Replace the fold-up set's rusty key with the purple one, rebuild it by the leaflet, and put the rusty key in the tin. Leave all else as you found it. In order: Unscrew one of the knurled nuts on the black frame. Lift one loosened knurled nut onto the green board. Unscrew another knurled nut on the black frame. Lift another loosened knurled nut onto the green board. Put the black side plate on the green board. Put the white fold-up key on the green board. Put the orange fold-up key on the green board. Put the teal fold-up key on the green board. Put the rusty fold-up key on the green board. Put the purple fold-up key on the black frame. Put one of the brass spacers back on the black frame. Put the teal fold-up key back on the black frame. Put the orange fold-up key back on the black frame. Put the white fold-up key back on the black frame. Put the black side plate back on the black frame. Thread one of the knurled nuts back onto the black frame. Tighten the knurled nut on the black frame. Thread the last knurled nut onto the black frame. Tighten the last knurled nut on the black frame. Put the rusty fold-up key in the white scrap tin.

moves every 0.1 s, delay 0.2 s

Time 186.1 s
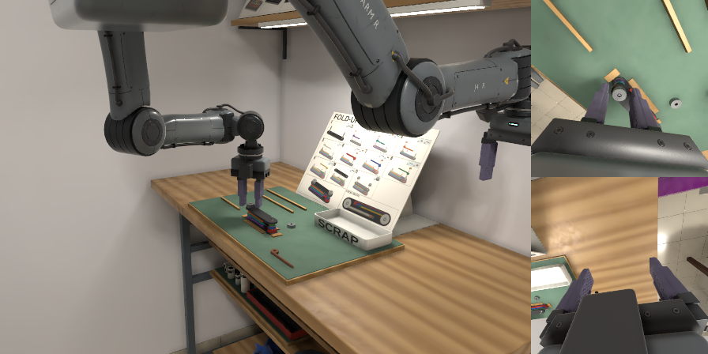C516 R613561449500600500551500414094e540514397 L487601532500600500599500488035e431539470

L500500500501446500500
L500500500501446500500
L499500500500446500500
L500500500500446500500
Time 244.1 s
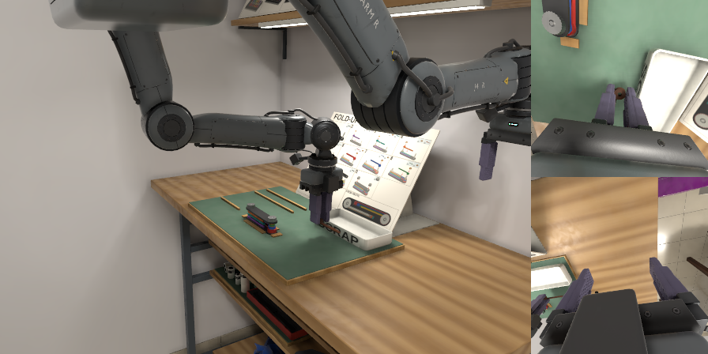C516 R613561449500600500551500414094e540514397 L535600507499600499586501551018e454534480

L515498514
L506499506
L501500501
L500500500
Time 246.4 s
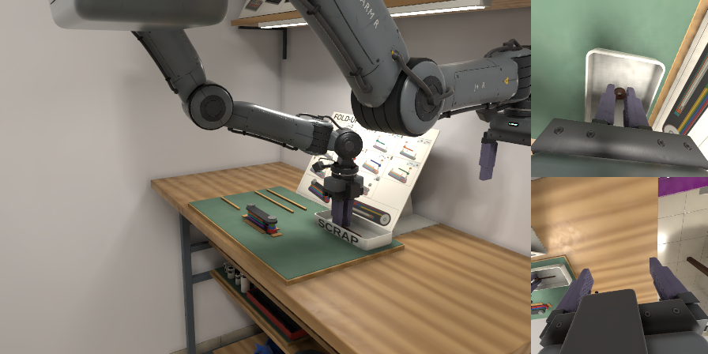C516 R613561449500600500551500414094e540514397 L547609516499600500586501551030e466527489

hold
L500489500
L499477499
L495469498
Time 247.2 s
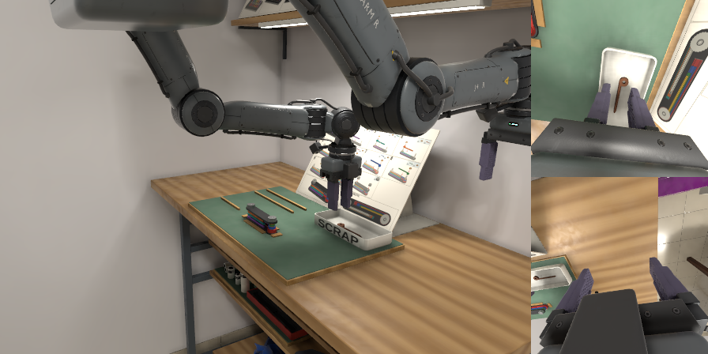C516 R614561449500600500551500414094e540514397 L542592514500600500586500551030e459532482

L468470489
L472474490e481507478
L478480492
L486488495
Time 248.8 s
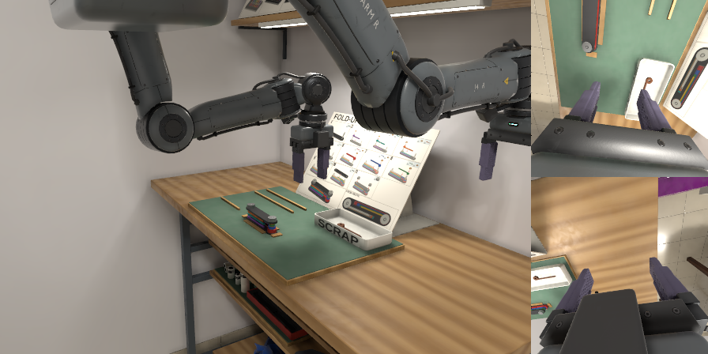C516 R613561449500600500551500414094e540514397 L525575508500600500586500551060e447537468

hold
hold
hold
hold
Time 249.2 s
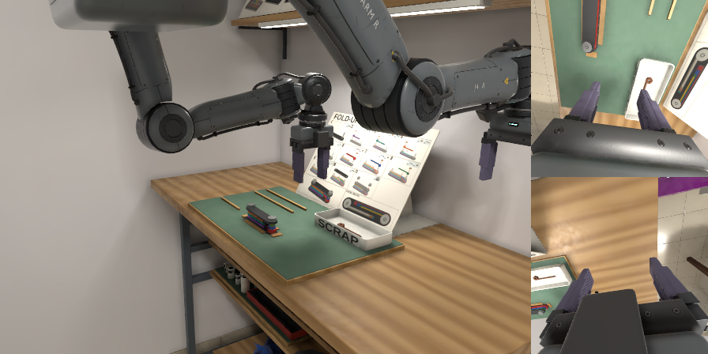C516 R613561449500600500551500414094e540514397 L525575508500600500586500551060e447537468

done
